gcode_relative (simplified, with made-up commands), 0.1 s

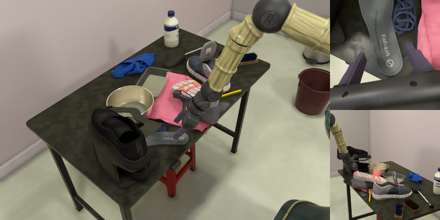R 634 232 65, 43 30 -85, 57 -82 0, 73. Camera 151 857 916, 47 -55 -69, -77 -63 -3

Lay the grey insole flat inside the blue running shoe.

G91 G1 X1.9 Y1.6 Z-7.7
